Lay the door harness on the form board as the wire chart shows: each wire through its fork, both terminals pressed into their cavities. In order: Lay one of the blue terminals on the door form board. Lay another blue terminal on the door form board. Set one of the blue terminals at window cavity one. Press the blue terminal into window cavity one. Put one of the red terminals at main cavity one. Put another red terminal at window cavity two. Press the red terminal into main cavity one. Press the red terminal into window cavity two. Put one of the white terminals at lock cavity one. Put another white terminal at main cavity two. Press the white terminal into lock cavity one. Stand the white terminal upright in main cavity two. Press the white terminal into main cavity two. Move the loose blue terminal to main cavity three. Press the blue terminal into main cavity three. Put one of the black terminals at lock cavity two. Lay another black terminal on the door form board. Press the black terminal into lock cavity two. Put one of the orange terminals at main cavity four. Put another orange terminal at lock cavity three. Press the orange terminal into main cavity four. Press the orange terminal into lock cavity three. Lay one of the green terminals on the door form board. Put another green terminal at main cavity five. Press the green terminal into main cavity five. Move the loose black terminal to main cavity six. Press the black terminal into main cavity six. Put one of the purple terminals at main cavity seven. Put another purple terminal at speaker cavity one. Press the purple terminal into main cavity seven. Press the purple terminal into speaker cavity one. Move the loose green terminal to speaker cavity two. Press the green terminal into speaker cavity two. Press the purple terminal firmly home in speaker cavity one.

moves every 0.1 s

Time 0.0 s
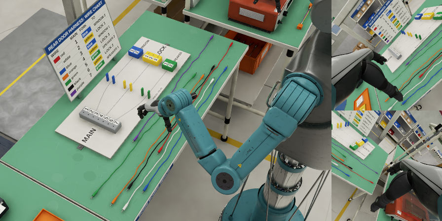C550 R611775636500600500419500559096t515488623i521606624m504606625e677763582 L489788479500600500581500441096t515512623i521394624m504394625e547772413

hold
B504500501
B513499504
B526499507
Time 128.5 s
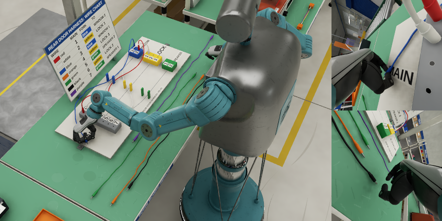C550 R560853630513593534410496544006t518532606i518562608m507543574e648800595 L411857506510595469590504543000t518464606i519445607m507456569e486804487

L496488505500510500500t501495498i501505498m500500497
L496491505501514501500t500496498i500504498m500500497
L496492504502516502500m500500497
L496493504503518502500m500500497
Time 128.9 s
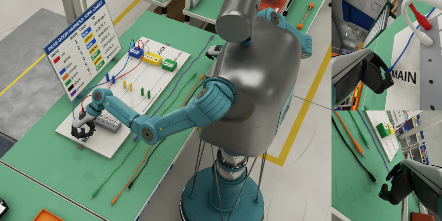C550 R560853630513593534410496544006t518532606i518562608m507543574e648800595 L409853508503595469597505525000t518464606i519445608m507456565e487806482

L495493504503518502500m500499498
L495493504504518502500
L496493504504519502500
L496493504503519502500
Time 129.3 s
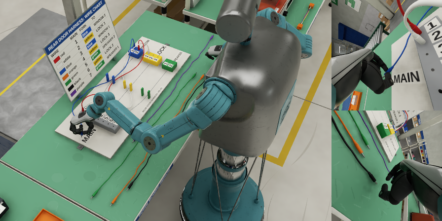C550 R560853630513593534410496544006t518532606i518562608m507543574e648800595 L406850510493596474600507499000t518464606i519445608m507455563e489809474

L496493504503518502500
L496494504504518501500
L495493504504519501500
L495493504505517502500
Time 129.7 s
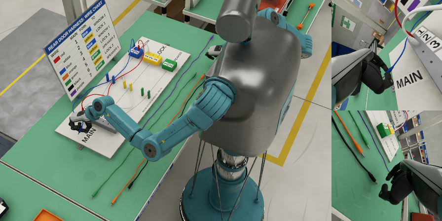C550 R560853630513593534410496544006t518532606i518562608m507543574e648800595 L404847512484597482596510472000t518464606i519445608m507455563e489809466

L494491506507515502500
L494489509509512501500
L493487512511508501500
L493485514514504500500
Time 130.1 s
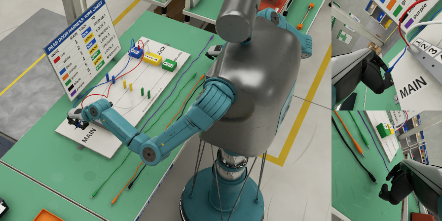C550 R560853630513593534410496544006t518532606i518562608m507543574e648800595 L402843517480598497589517458000t518464606i519445608m507455563e488808461

L493484515516501499500
L495484515518499499500
L498485514518497498500
L502488512518497498500
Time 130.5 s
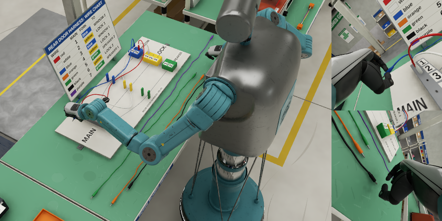C550 R560853630513593534410496544006t518532606i518562608m507543574e648800595 L399836524481596521590525463000t518464606i519445608m507455563e488808462

L506490511519496498500
L509492508519496497500
L511494505518496496500
L512497504518496496500
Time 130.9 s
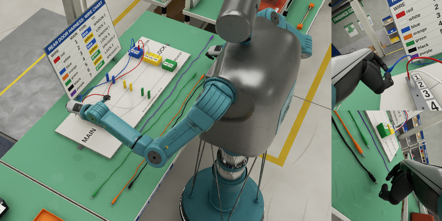C550 R560853630513593534410496544006t518532606i518562608m507543574e648800595 L403832528483588545592530476000t518464606i519445608m507455563e493812462

L513500505518495496500
L513503504518495495500
L513505504518495494500
L513508504517495494500
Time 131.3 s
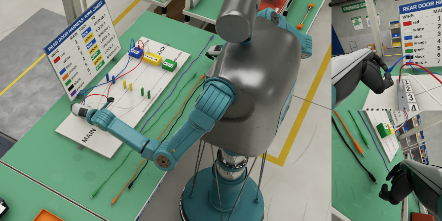C550 R560853630513593534410496544006t518532606i518562608m507543574e648800595 L408832531485574565596527491000t518464606i519445608m507455563e501817462

L513510504517496494500
L511512504517497493500
L509514505517497492500
L508516507517497492500
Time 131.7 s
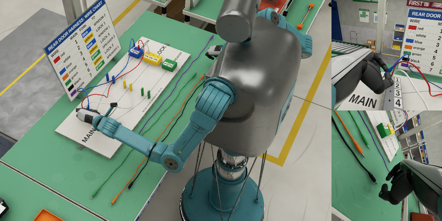C550 R560853630513593534410496544006t518532606i518562608m507543574e648800595 L413836533488558581598519502000t518464606i519445608m507455563e507820462

L507517508517498491500
L505518509516499491500
L503519509516500491500
L501515506513500493500e492497497
